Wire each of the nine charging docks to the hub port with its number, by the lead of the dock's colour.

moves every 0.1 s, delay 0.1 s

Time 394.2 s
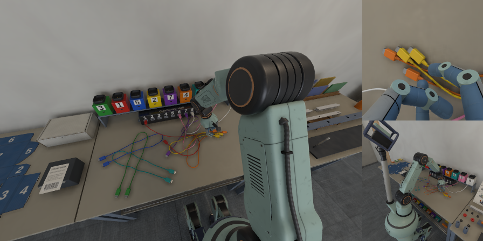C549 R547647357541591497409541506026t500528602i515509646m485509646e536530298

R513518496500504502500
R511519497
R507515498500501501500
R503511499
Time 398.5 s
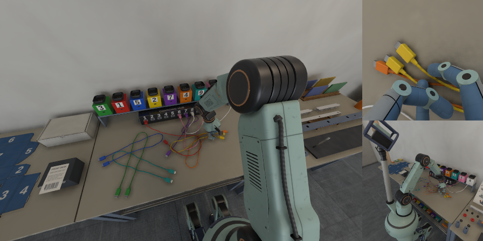C549 R552654356539592496408539510026t500528602i515508646m485509646e538533301

R510501498500508499500
R510501498500508499500
R510501497500508499500
R509501498500507499500
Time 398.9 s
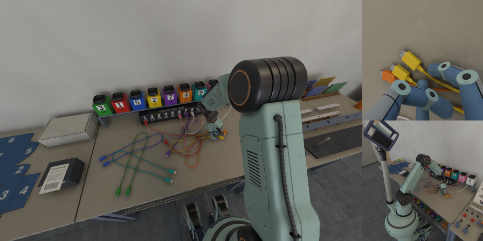C549 R556655355539592491411540520026t500528602i515508646m485509646e539534302

R506503499500504499500
R502504500
R500503500
Ri501502501m500501501
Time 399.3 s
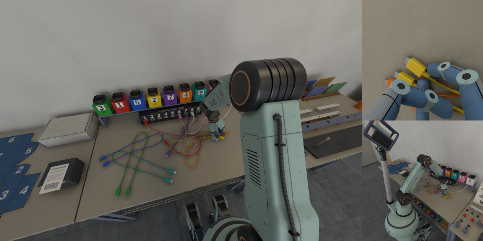C549 R558655354540591489413541526025t500528602i515508646m485508646e540534303

Ri501503502m500502502
Ri502504503m499503503
Ri502505503m499505503
Ri502507503m498506503
Ri492499500m508498500
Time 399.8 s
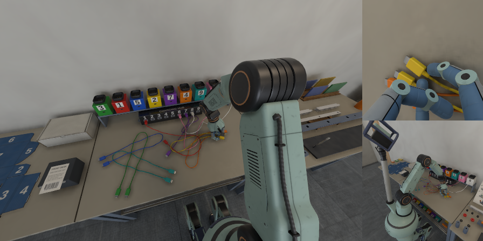C549 R558655354540591489413541526025t500528602i515508647m486508647e540534303

Ri478490488m521489488
Ri480491488m520490488
Ri487495492m514495491
Ri488499494
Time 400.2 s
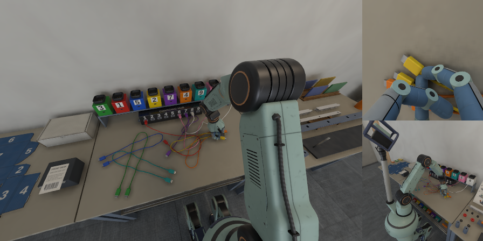C549 R558656354540591489413541526011t500528602i506502644m494501644e540535303

Ri488500495m513499494
R500500500
hold
hold
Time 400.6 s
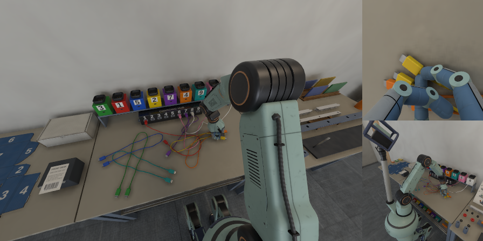C549 R558656354540591489413541526011t500528602i506502644m494501644e540535303

hold
R495485502500499500500
R488470504500495500500
R478468506500484501500
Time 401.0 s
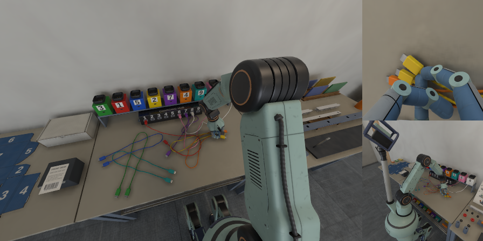C549 R557652355540591489412541524011t500528602i506502644m494501644e540534302

R470473508500474501500
R467480509500467501500
R467486508499465502500
R468489507499464502500
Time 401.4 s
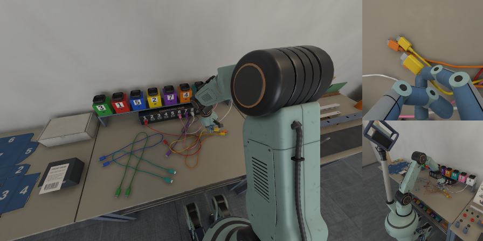C549 R544641359539592506409540487011t500528602i506502644m494501645e536526293

R468491506499463502500
R469493505499462502500
R469495505498462502500
R469496504498463502500
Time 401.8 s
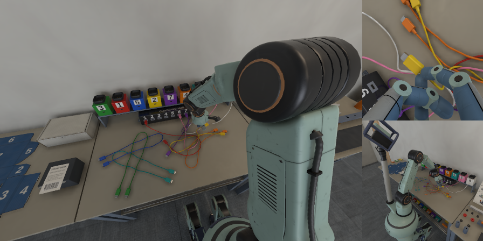C549 R530637362529593523429537440011t500528602i506502644m494501645e535522287

R469497503498463501500
R468499502499462501500
R467501502498462501500
R465503500498464501500
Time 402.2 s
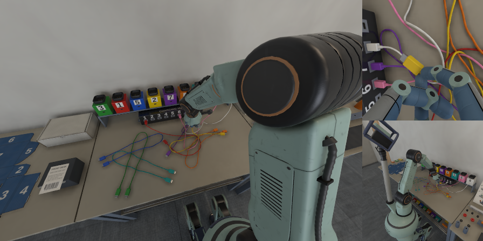C549 R516637363511594532472534410011t500528602i506502644m494501645e534520284

R462506499498465501500
R458508498498468500500
R454508498499473500500
R448508498499484500500
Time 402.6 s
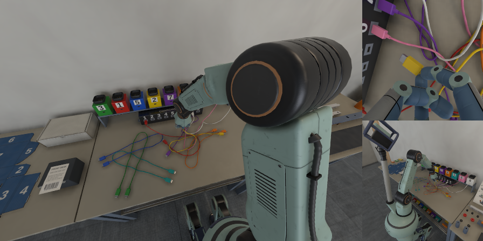C549 R498639363496595531518531407011t500528602i506502644m494501645e531522285

R445508498
R443508499500499501500
R444508501
R447508505
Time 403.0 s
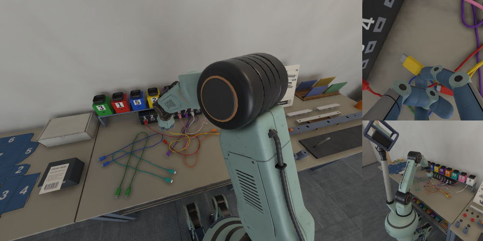C549 R474642363493595530527531409012t500528602i506502644m494501645e521528290

R452509511
R466509518
R481507520
R492504513
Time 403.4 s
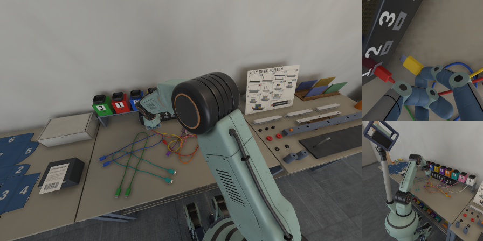C549 R456646369493595530527531409011t500528602i506502644m494501645e510538295

hold
hold
hold
hold
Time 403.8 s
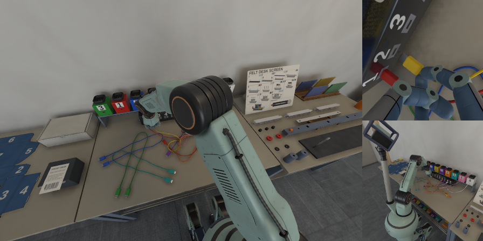C549 R455647371492595530527531409012t500528602i506502644m494501645e508541297

hold
R499500505500500501500
R498499509501500503500
R498500508
R498499504
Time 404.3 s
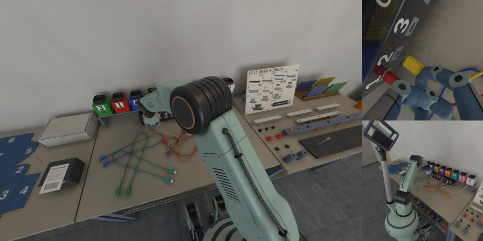C549 R454647373490595531526532409011t500528602i506502644m494501645e509542298

R498499503
R499500504
R499500505
R499499506
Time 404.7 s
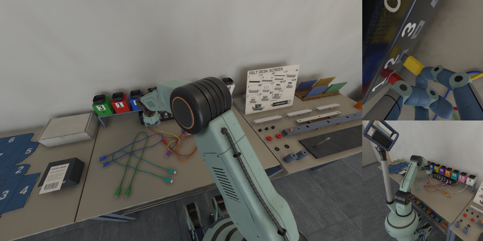C549 R454647374490595531526532409012t500528602i506503645m494502645e509543299

R498499507
R498500508
R498500509
R498499509
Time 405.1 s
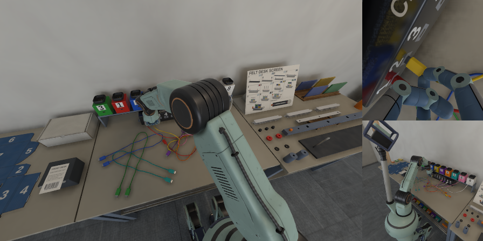C549 R453646376490595530526532409015t500528602i506507646m494506646e508544300

R498499509i488491492m513490491
R498499510i489490492
R498499512i489489492m512488491
R498501511
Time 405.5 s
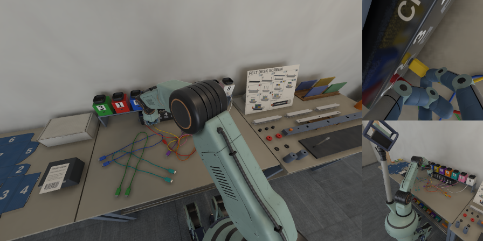C549 R453646378490595530526532409018t500528602i506510646m494509646e508546301

hold
hold
hold
R500502500
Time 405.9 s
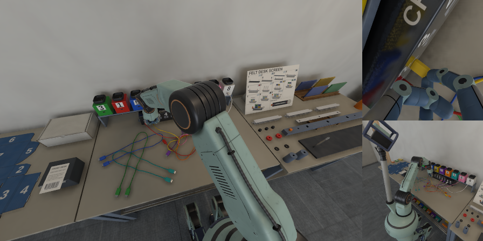C548 R452646379490595530526531409021t500528602i506512646m494512646e507547302

R502503494
R502502495
Ri489494493m512493492
Ri489497494m512496493
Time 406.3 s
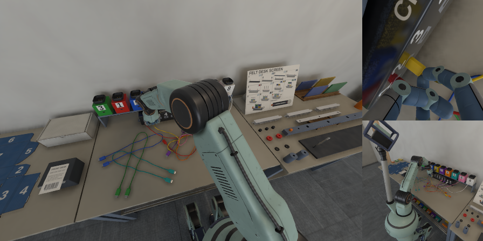C549 R453646377490595530526532409013t500528602i506505645m494504645e508545300

hold
Ri505503499m496503499
Ri511506499m489506499
Ri511506499m489506499
Ri509505501m490505501
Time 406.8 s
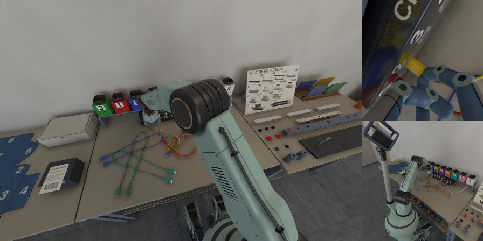C549 R453646377490595531526533409018t500528602i510507644m490506644e508544300

Ri502501502m498501502
Ri499499502
Ri498498502m503499502
Rm502499501
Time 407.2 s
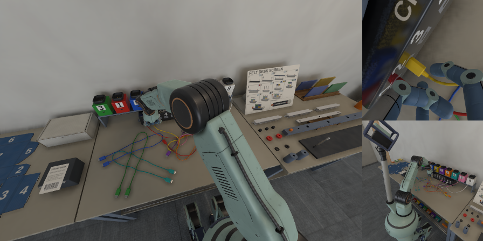C549 R453646377490595531526533409029t500528602i517510645m483510646e508544300

hold
hold
R510485496500502500500
R523473493500505500500
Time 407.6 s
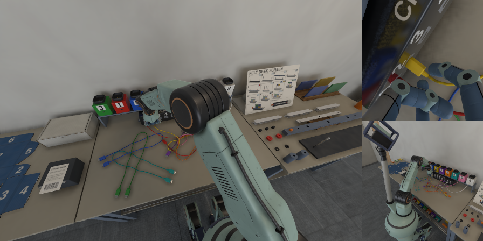C549 R454646377490595531525532409027t500528602i515509647m485509647e508544299

R540477491500513500500
R551490492501521500500
R554497493501527500500
R553500493501530499500
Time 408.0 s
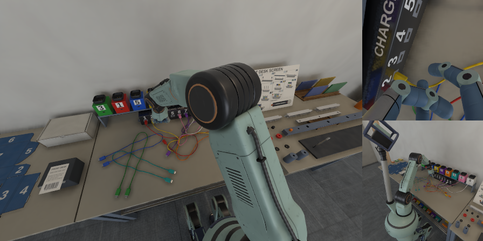C549 R472638373497594534503534406026t500528602i515509647m485509647e517534294

R551500493501532498500
R549501494502534498500
R549500494502534498500
R549501494501534498500
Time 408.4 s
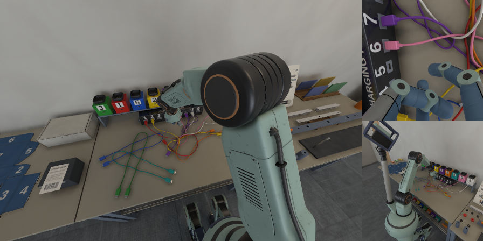C549 R494638370514593533460536416026t500528602i515509647m485509647e523528291

R549501494501534498500
R549501494501533498500
R551501494500532498500
R552502494500530497500
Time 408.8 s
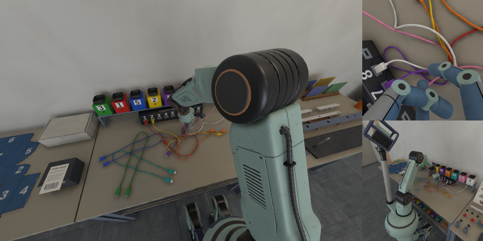C549 R517638367530592524425538446026t500528602i515509647m485509647e527527291

R551505494500525497500
R547510494500519498500
R534518496500511499500
R519522498
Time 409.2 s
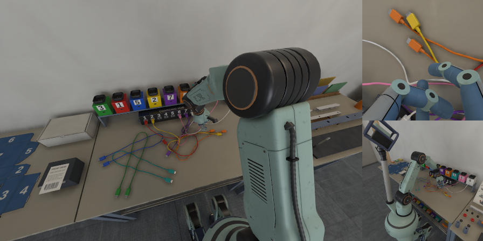C549 R538641364539591512412540474026t500528602i515509647m485509647e533527294

R507515499
hold
R500501500
hold
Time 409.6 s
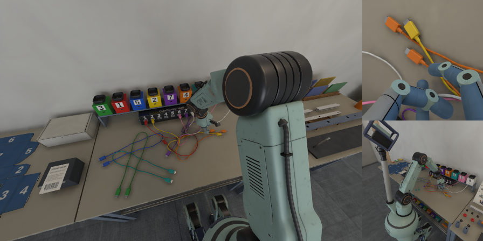C549 R541647363539591511412541475026t500528602i515509647m485509647e534529296

hold
hold
R508503503
R515507506
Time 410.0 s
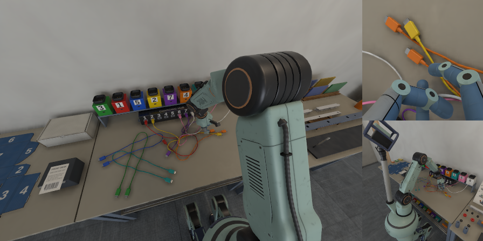C549 R541647364539591511412541475026t500528602i515509647m485509647e534530297

R519509507
R517509507
R512510505
R506510502
